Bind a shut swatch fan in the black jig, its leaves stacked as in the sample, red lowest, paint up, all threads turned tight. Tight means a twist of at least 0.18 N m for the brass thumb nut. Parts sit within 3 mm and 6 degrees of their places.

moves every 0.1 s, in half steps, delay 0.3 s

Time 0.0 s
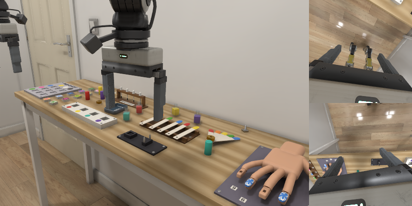C519 R484544363500600500415500553110e465468296 L385534425500600500585500447110e317492444

hold
B502500496
B507500487
B513500473
R502502500 B519499460
L502500500 B525499449
R502500498 L504500499 B530498440
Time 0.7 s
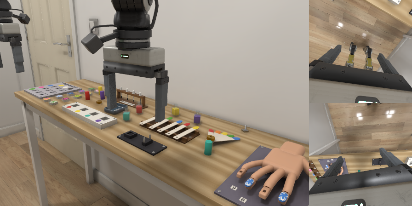C519 R486543361500600500417500556110e465468295 L388534425500600500583500444110e319492446

B533498433
B535498428
R500502498 L500500498 B536498425
B537497425
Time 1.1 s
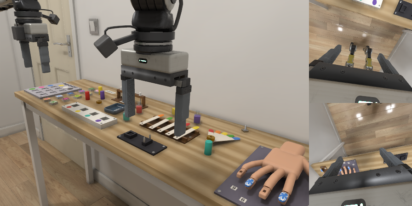C519 R496543347500600500427500568110e464468286 L411534427500600500573500432110e343492457

B535497428
B532498434
B528499441
B524499451
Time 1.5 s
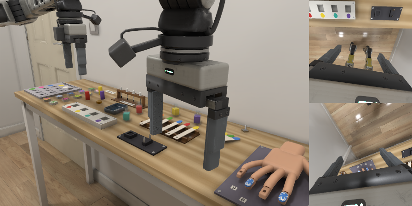C519 R505544325500600500444500583110e461468274 L441534423500600500556500417110e381492467

B519499462
R500500502 B513499474
L498500502 B506500488
R500498502 B503500502
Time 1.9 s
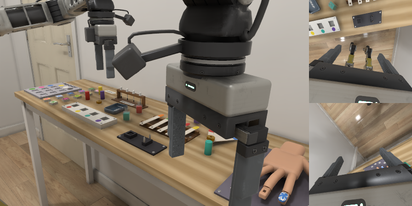C519 R509544308500600500459500591110e457468264 L462535415500600500541500409110e413492469

L496500503 B508500517
B516501531
R504502503 B525501543
R503500506 B531501554
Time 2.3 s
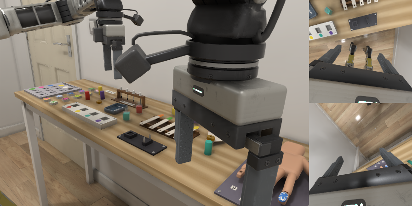C519 R511543307500600500461500592110e456468263 L466534414500600500538500408110e422492469

L500500502 B536502563
B539503570
B541503573
B540503572
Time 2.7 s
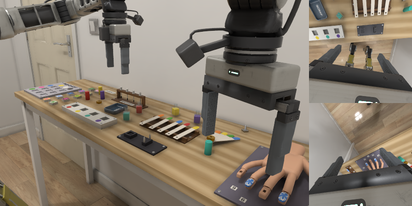C519 R527544331500600500449500586110e476468277 L467534431500600500551500414110e416492478

B538502569
B535502564
B530502555
B524501544
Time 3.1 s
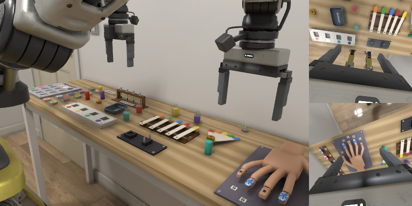C519 R546544372500600500431500573110e507468308 L465535457500600500569500427110e405492491

B517501532
R499500496 B510500518
hold
R499498496 L502498498
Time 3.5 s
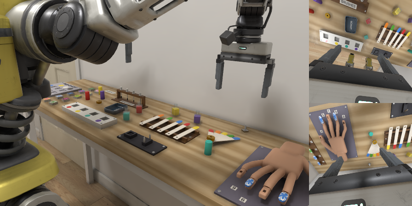C519 R552544404500600500421500561110e526468337 L460535474500600500579500439110e394492499

hold
R500500500 L500500500
hold
hold
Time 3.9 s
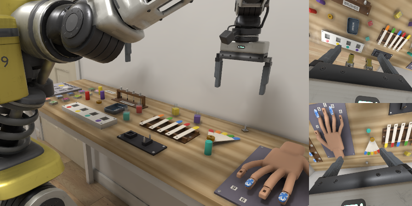C519 R553543407500600500420500559110e529468342 L459534476500600500580500441110e392492500

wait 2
R502500498
R503498496500502500500
R505496491500504500500
R506494487502506500500
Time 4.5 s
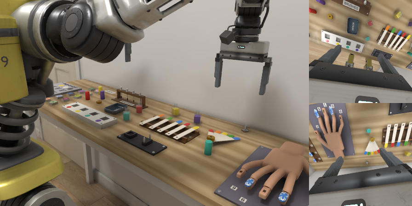C519 R553544407500600500420500559110e529468342 L459534476500600500580500441110e392492500

R508492483502506498500
R509492479500506498500e492496483
R511492476500508500500e489496481
R511490474502510500500e491502475
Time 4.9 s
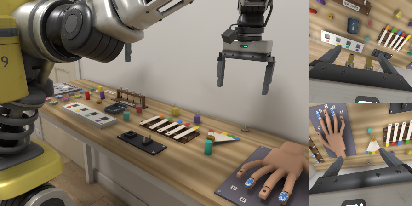C519 R554543405500600501422500562110e529469340 L459534476500600500580500441110e392492500

R510490470502512500500e490506471
R510492468502512500500e490508469
R510494468502512502500e490510469
R508496467504512501500
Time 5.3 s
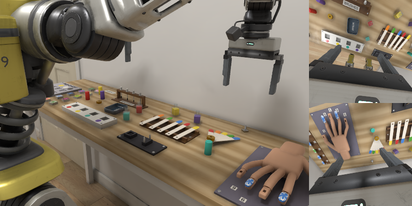C519 R557540399501600502426500567110e527469335 L459534476500600500580500441110e392492500

R505496465504512503500
R502498467504512503500
R500502470504514503500e492522469
R498506472505512505500e494530469
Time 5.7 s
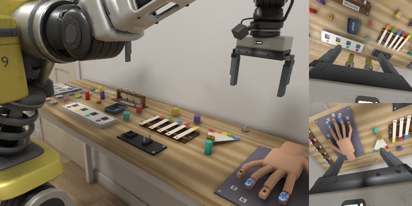C519 R558539393501600504432497573110e524471328 L459534476500600500580500441110e392492500

R497508476505510507500e494532471
R493510479505510507500e495534474
R490510483505508507500e497538476
R488512489507506509500e499540480
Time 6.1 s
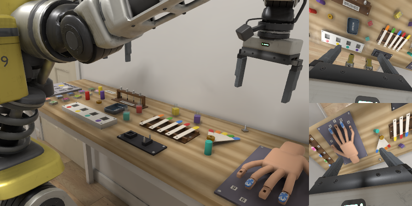C519 R558540385497600509440491579110e522476320 L459534476500600500580500441110e392492500

R487514496507506509500e500538484
R484516502505504509500e503538490
R483514508505502509500e507542495
R482512513505498509500e508540497
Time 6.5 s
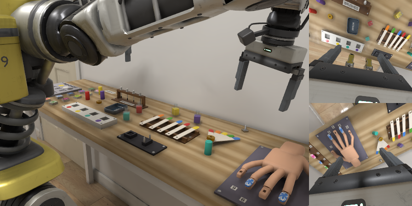C519 R556542382491599514445483582110e521484315 L459534476500600500580500441110e392492500

R482512517505496507500e510538503
R481510521503496508500e513536508
R481506525503494506500e516534512
R481504527503494506500e516528514
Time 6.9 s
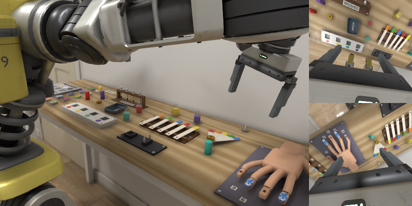C519 R552545384485597519447476581110e522493313 L459534476500600500580500441110e392492500

R481500527501492504500e519522518
R483498526500490502500e519518520
R484494528500490500500e519514522
R486492528498490498500
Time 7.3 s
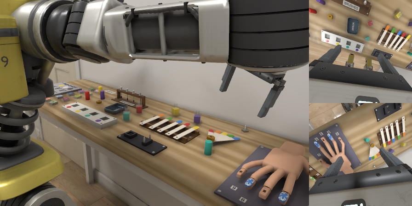C519 R548546390480596520445472579110e525500315 L459534476500600500580500441110e392492500

R487490526497490496500
R489486524497490496500
R490484519495492495500e515500524
R494484517495492493500e515498524
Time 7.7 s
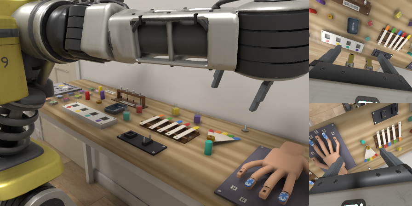C519 R545545396479596517439473574110e529503320 L459534476500600500580500441110e392492500

R496482517495492493500
R496482513495492493500
R497482510495494493500
R499480508495496491500
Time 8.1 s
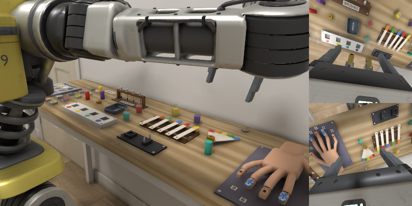C519 R543542400482598512433479571110e532504325 L459534476500600500580500441110e392492500

R501480506495496491500
R501482504495496491500
R503482504495496491500
R502484502495498493500
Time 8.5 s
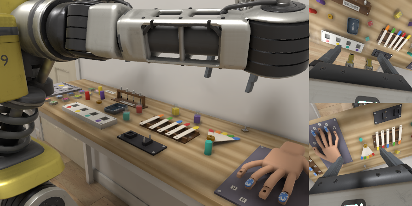C519 R543537402488599508429486569110e535504330 L459534476500600500580500441110e392492500

R504484501495500493500
R504486499495500493500
R502488500495498495500
R502490498497500494500
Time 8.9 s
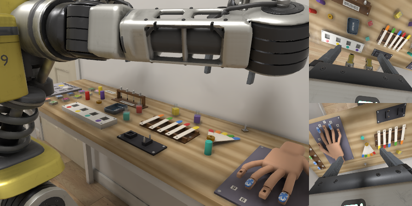C519 R543534403494600503427493568110e536504334 L459534476500600500580500441110e392492500

R504492497497500496500
R502494500
R500496500500500498500
Re480408470 Le500500498
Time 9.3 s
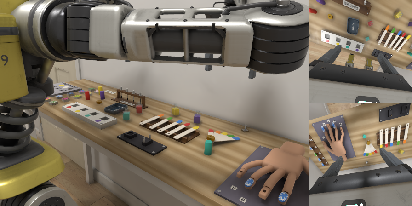C519 R544531403499600501426499567110e537504336 L459534476500600500580500441110e392492500

hold
R503500496
hold
R507504491500504502460
